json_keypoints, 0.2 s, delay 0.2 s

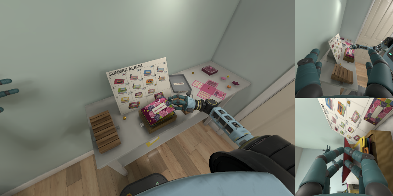R 446 -285 115, 47 88 3, 7 0 -100, 0, tips 19 -5 130, 19 8 131, -19 8 131, -19 -7 131. L 473 302 363, 22 -97 -15, -93 -25 26, 112, tips 19 66 131, 19 -66 131, -19 -66 131, -19 66 131. Base. Head -20 49. Camera 126 -27 590, 62 -23 -75, -34 -94 0
{"right": {"points": [389.5, -390.7, 111.7, 445.0, -284.6, 124.9, 446.3, -284.7, 105.0], "thumb": [18.6, -5.4, 130.1], "index": [18.6, 7.8, 130.6], "middle": [-18.6, 8.2, 130.7], "ring": [-18.6, -7.3, 131.2]}, "left": {"points": [447.6, 418.2, 381.1, 412.0, 286.1, 380.5, 535.0, 318.7, 346.4], "thumb": [18.6, 66.1, 131.0], "index": [18.6, -66.1, 131.0], "middle": [-18.6, -66.1, 131.0], "ring": [-18.6, 66.2, 131.0]}, "base": [0.0, 0.0, 0.000], "head": [-0.350, 0.850]}

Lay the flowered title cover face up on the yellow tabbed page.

{"right": {"points": [389.3, -390.5, 124.2, 445.6, -284.5, 115.2, 446.8, -288.7, 95.7], "thumb": [18.6, -3.7, 129.5], "index": [18.6, 4.7, 128.7], "middle": [-18.6, 3.7, 128.9], "ring": [-18.6, -1.9, 128.9]}, "left": {"points": [447.6, 418.1, 381.1, 411.9, 286.0, 380.5, 534.9, 318.6, 346.5]}}
